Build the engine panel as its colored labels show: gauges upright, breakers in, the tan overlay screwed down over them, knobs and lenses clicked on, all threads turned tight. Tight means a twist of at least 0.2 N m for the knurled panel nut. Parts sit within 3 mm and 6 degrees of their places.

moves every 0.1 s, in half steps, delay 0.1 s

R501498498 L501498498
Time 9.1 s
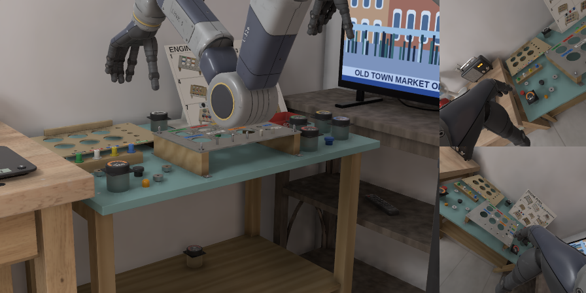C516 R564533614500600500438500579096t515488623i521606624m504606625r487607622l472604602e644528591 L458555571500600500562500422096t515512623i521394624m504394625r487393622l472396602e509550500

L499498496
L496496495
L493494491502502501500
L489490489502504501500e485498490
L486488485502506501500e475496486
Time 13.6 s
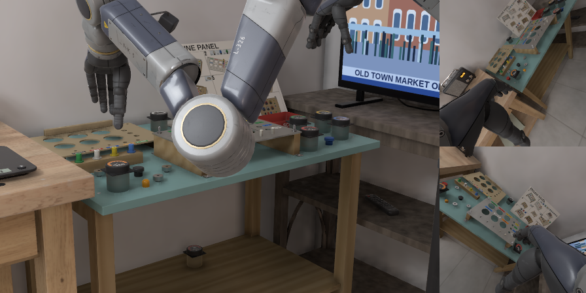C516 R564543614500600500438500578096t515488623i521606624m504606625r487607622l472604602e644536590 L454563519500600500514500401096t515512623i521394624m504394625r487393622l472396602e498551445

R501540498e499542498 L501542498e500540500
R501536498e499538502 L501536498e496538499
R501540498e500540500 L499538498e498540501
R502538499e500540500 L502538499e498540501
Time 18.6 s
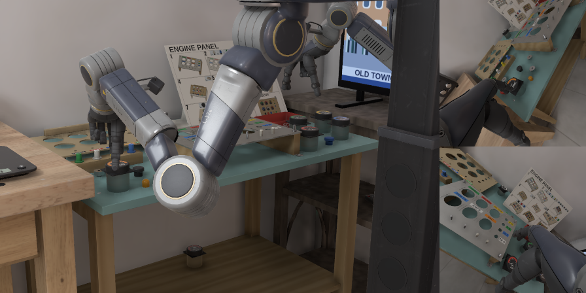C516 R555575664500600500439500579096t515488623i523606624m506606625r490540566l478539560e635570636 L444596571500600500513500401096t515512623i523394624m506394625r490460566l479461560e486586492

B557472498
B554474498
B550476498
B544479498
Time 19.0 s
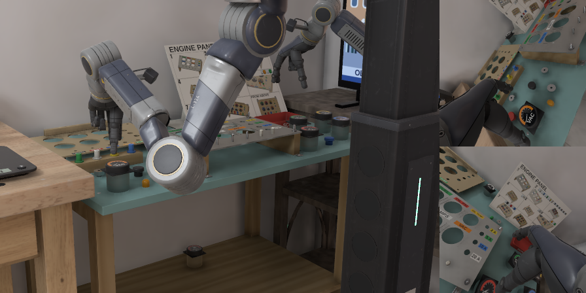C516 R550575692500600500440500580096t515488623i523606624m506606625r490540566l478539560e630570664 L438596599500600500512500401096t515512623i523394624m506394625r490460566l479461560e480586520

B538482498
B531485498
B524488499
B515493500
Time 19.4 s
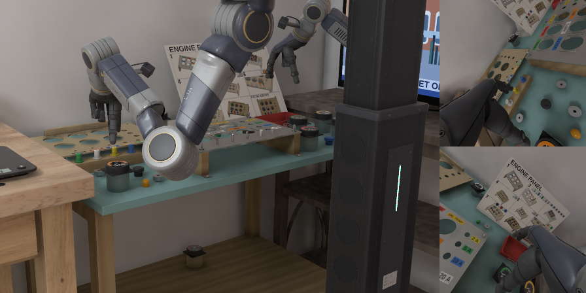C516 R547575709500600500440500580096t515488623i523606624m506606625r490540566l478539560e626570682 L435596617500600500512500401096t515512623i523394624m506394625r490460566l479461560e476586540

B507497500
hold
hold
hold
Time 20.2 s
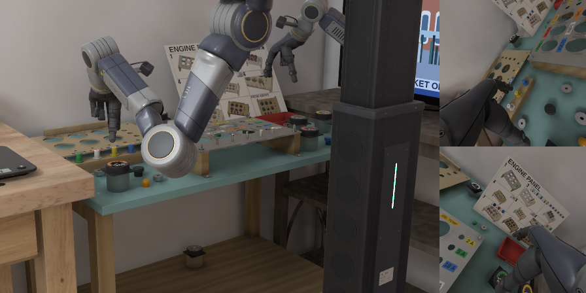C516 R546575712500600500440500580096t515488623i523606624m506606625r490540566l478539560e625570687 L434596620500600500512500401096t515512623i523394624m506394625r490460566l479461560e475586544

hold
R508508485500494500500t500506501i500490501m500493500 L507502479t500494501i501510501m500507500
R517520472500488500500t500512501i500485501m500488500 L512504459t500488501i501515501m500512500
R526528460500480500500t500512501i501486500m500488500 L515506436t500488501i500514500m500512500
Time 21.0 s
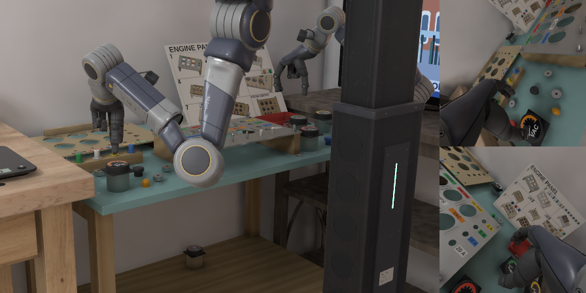C516 R554584700500600500422500563074t515502624i524590625m506591625r490540566l478539560e633579670 L439598601499600500512501401073t515498624i524410625m506409625r490460566l479461560e490592543

R528532457500468500500t500504500i500499500m500498500r500500499l500500499 L509518464t500496500i500501500m500502500r500499500l500500499e529518531
R523526465500472500500t500500499i500501500m500498500r500500501 L505510482t500500499i500499500m500501500r500500501e513510517
R517520472500480500500t500497500i500503500r500500501l500500501 Lt500503499
R513516478500484500500e529484471 Lt500503500
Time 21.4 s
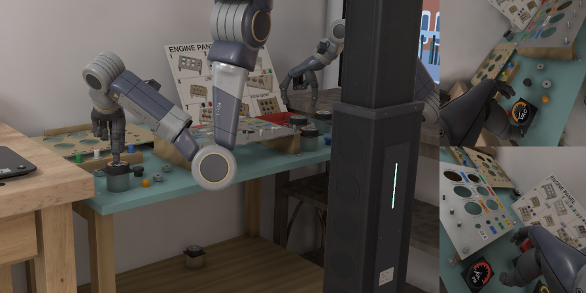C516 R559591691500600501410500544068t515506624i524588625m506590625r490540566l478539559e639583653 L440601594500600500512500401068t515494624i524412625m506411625r490460566l478461559e497596550

R513516478500484500500t500499500e579426499 Li500499500l501500501
R513516480500486500500e611366527
R513516480498490501500e597344538
R514516482498490501500e558378523
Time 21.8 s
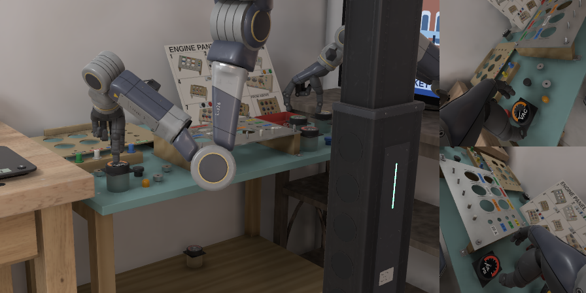C516 R562595687500600501406500534070t515504624i524589625m506590625r490540566l479539560e654568652 L440601594500600500512500401070t515496624i524411625m506411625r490460567l479461560e497596549

R512514484500490500500e531424506
R508514485501492502500e519442503
R508516483501492502500e516448504
R510520485500490500500e511458503
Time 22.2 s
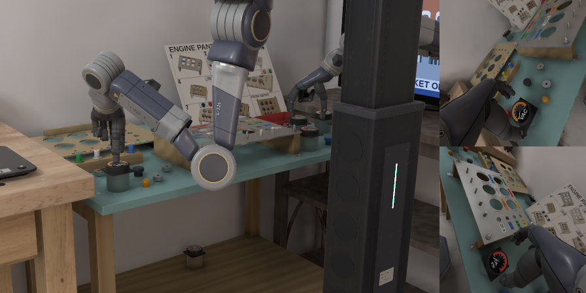C516 R564598683500600500404500528070t515504624i524589625m506590625r490540566l479539560e663547656 L440601594500600500512500401070t515496624i524411625m506411625r490460567l479461560e497596549

R509518487500492500500e508472500
R506510492500496500500e502484501
Re502496499
R499500498
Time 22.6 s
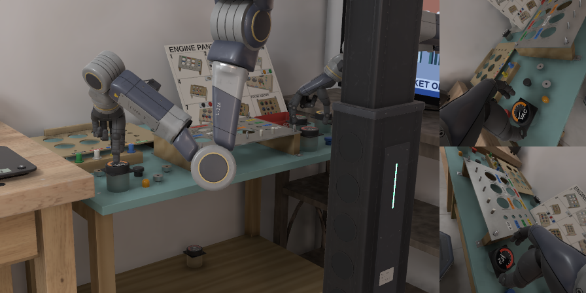C516 R565601681500600500403500523070t515504624i524589625m506590625r490540566l479539560e665540656 L440601594500600500512500401070t515496624i524411625m506411625r490460567l479461560e497596549

hold
hold
R502508499t500502500i500499500
R501516498t500507500i500497500m500497500r500500499l500500499e502498501
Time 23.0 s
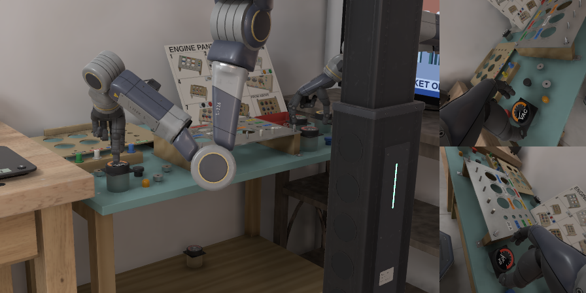C516 R565602681500600500403500523070t515504624i524589625m506590625r490540566l479539560e665541656 L440601594500600500512500401070t515496624i524411625m506411625r490460567l479461560e497596549

R501520498t500503500r499500500l501500500e500494506
R501522498t500505500r499500500e498494509
R501520498t500499500i500499500m500498500r500500501e499492511
R502514499t500504500i500496500m500496500e497492511
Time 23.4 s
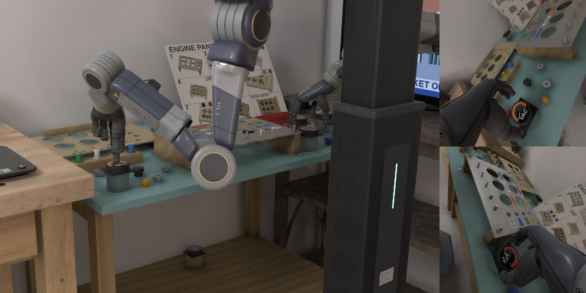C516 R565607681500600500403500523062t515509624i524587625m506587625r489540566l479539559e665540657 L440601594500600500512500401070t515496624i524411625m506411625r490460567l479461560e497596549

R500508500t500512500i500488500m500488500e501490510
R499504498i500488500m500488500e499488511
Rt500501500i500496500m500496500
Rt500505500i499500500m500500499r500500499l500500499
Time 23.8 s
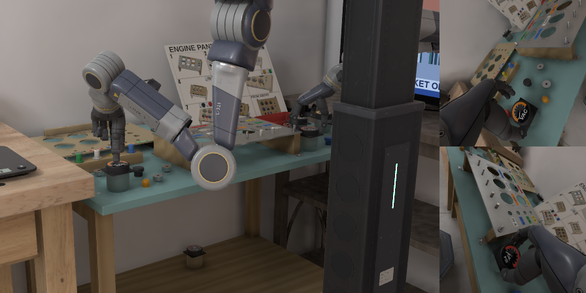C516 R565608681500600500403500523051t515513625i524579626m506579626r490540566l479539560e664538660 L440601594500600500512500401070t515496624i524411625m506411625r490460567l479461560e497596549

Rt501511499i499498500m500498499r500500497l500500497
Rt501515498i499496499m500496498
R502500499i500495499r500500497l501500497
Rt501515498i499491499m500492498r500500497l501501497
R501496498t501514498m500491499r500500497
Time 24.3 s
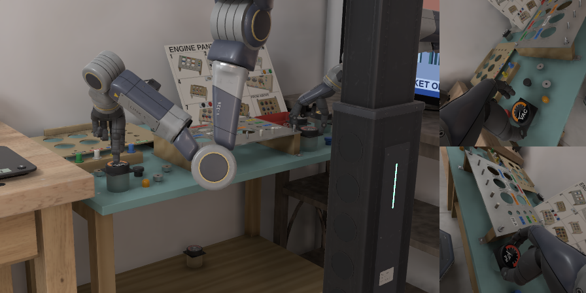C516 R565608681500600500403500523050t515516624i524581625m506581625r490540563l479539557e664538660 L440601594500600500512500401070t515496624i524411625m506411625r490460567l479461560e497596550

R501480498r500500497l500500498e501468512
R499460498r500500497l500500498e499436525
R496438501502500501500e493404529 Le500500500
R492420502503500503500e494398514
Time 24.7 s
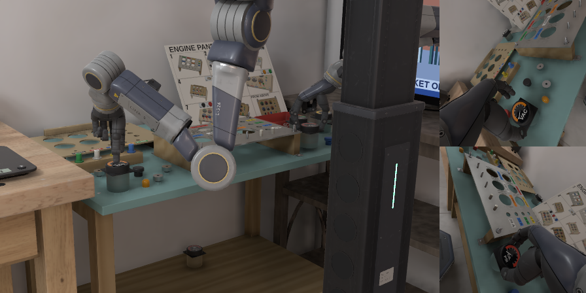C516 R565604681500600500403500523050t515515624i524580625m506580625r490540560l479540554e664531662 L440601594500600500512500401070t515496624i524411625m506411625r490460567l479461560e497596549

R483414507503500503500r500501498l500501498e488418509
R475420513503502503500e487446512
R460444521503502503500e476472540
R447470527t500515498i500492499r499501499l500501499
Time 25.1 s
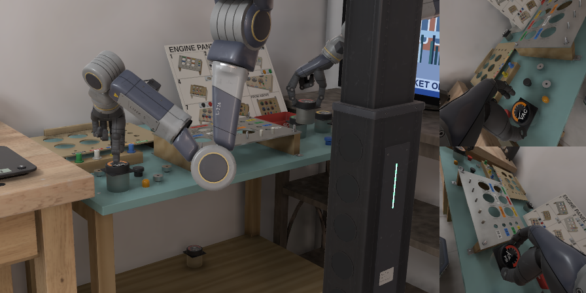C516 R562586684498600503403497524050t515515624i524580625m506580625r490540557l478541551e662512666 L440601594500600500512500401070t515496624i524411625m506411625r490460567l479461560e497596549

R429488520503500503500e450528589
R412496505505502505500e432552600
R404498491507502504500r500502499
R403496479505502505500
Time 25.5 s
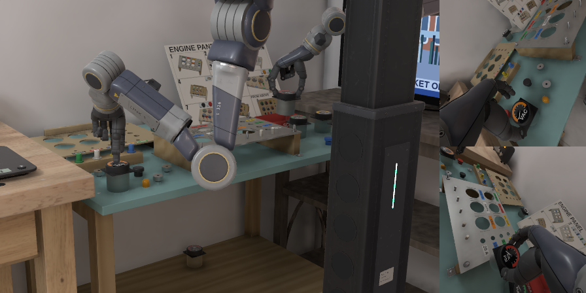C516 R549583688496600504403495524050t515515624i524580625m506580625r490541556l478542551e650517685 L440601594500600500512500401070t515496624i524411625m506411625r490460567l479461560e497596549

R403496473505504505500 L501500498502500499500
R406496468505502505500 L501500498
R407496463505502505500e370530554
R406498461505502505500e366522541
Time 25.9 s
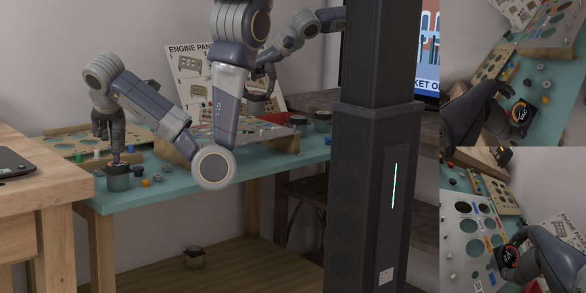C516 R524582683493599509404491525050t515515624i524579625m506580625r490543556l478542550e625527703 L440601594500600500512500401070t515496624i524411625m506411625r490460567l479461560e497596550

R407502463505502505500e368516526
R411504464
R423512467503500503500
R437520474503500503500
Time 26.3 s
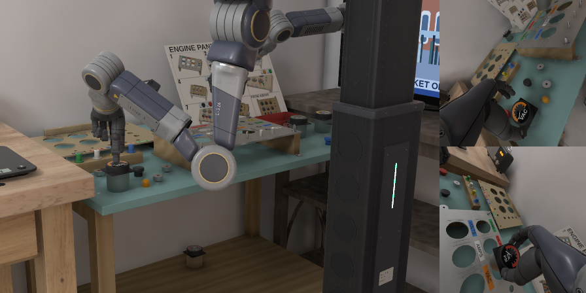C516 R503583675491599512404488527050t515515624i524579625m506580625r490543556l478542550e596531710 L440602594500600500512500401070t515496624i524411625m506411625r490460567l479461560e497596550

R462526483
R485526492502500501500e478514496
R499514498
hold
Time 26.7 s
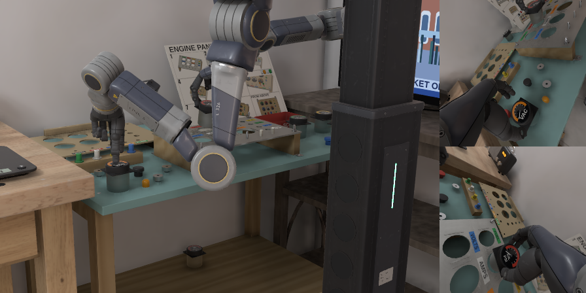C516 R493589672490599514405487527050t515515624i524579625m506580625r490543556l478542550e584536708 L440601594500600500512500401070t515496624i524411625m506411625r490460567l479461560e498596550

R504498499
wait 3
Rt502515498i498493499
R503498497
hold
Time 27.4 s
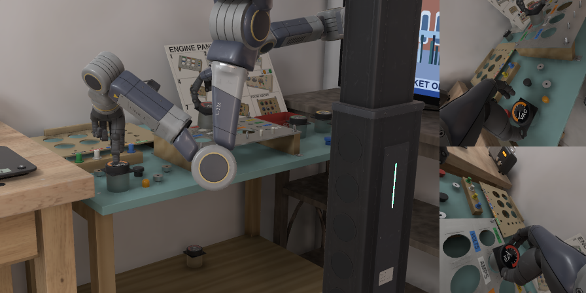C516 R493589672490598514405486527050t515515624i524579625m506580625r490543556l478542550e584536708 L440602594500600500512500401070t515496624i524411625m506411625r490460567l479461560e498596550

R504498499
hold
hold
R502496499502494499500
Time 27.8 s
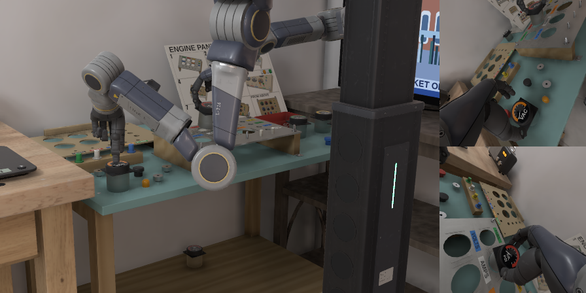C516 R493589671490598514405486526050t516515624i523580625m506579625r490543556l478542550e584537708 L440601594500600500512500401070t515496624i524411625m506411625r490460567l479461560e498596550

R504494499506486498500
R504498499506486498500
R502504499t500515498
R501508502
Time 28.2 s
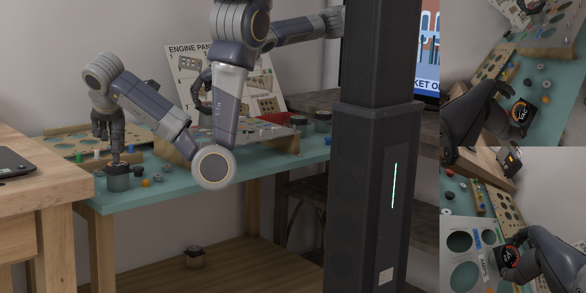C516 R494589671490598516403487518050t516515624i523580625m506579625r490543556l478542550e585535709 L440601594500600500512500401070t515496624i524411625m506411625r490460567l479461560e498596550

R502510499
R502508499
R502508501498500499500
R501508502495498497500
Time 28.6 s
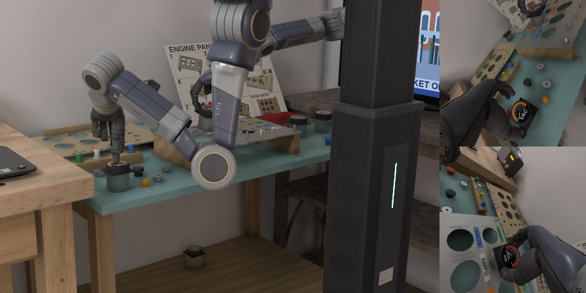C516 R493591672490598516403487518050t516515624i523580625m506579625r490543556l478542550e586536709 L440602594500600500512500401070t515496624i524411625m506411625r490460567l479461560e498596550

R499508504495500495500
R497508505494500493500t499515498i500492500
R497508505492500494500e496490501
R497506505490500494500
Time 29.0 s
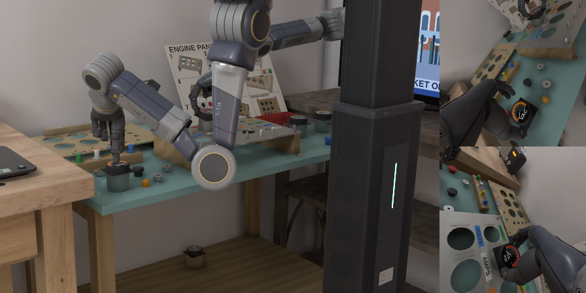C516 R493594673494599511402492518050t515515624i524580626m506579625r490543556l478542550e585536709 L440602594500600500512500401070t515496624i524411625m506411625r490460567l479461560e498596550

R499506504492500494500
R499508504493500496500
R499508504493500496500
R501508502495500495500
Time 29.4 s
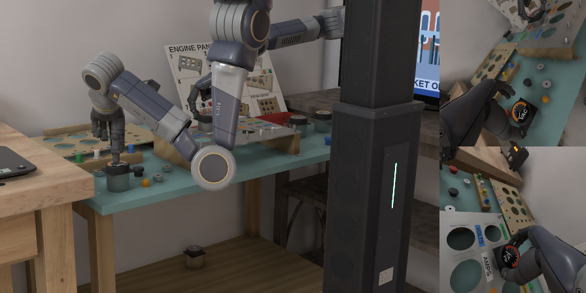C516 R492596674498600505402497519050t515515624i524579626m506580626r490543556l478542550e585535709 L440601594500600500512500401070t515496624i524411625m506411625r490460567l479461560e497596550

R501508502
R502510499
R504510499500500500500
R504510499
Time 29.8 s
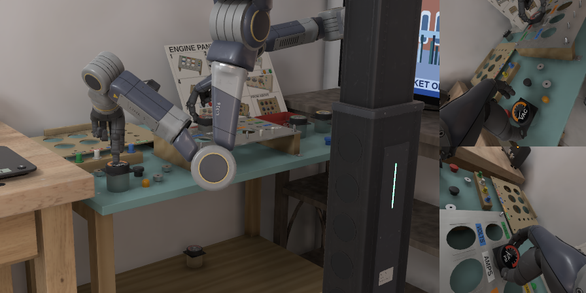C516 R492598674500600503402499519050t515515624i524580626m506580626r490543556l478542550e585536709 L440602594500600500512500401070t515496624i524411625m506411625r490460567l479461560e497596550

R502510499
R502510499
R502508499
R502508499e498498501
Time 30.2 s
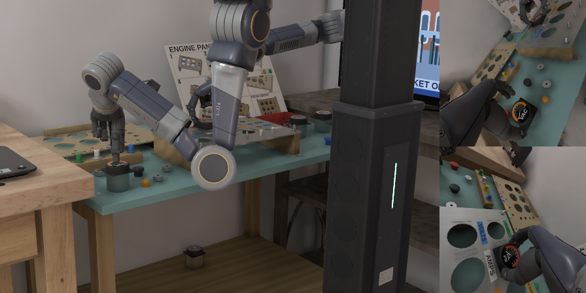C516 R492601674500600503402499519050t515515624i524580626m506580626r490543556l478542550e585538708 L440602594500600500512500401070t515496624i524411625m506411625r490460567l479461560e497596550

R502508499t502515498
R502504499
hold
hold
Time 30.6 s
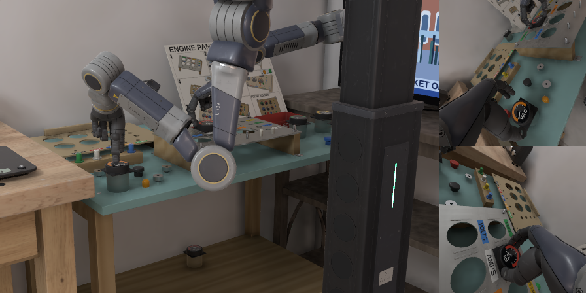C516 R492602674500600503402499519050t515515624i524580626m506580626r490543556l478542550e585538708 L440601594500600500512500401070t515496624i524411625m506411625r490460567l479461560e497596550

R501500498500502500500
R501500498500504500500
R501498498500504500500
R501498498
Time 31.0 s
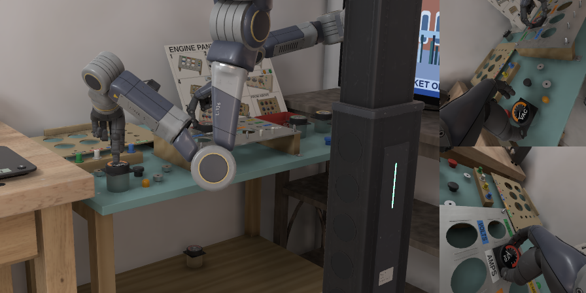C516 R492603674500600503402499521050t515515624i524580626m506579626r490543556l478542550e584539708 L440601594500600500512500401070t515496624i524411625m506411625r490460567l479461560e497596550

hold
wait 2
Le498494484
hold
hold
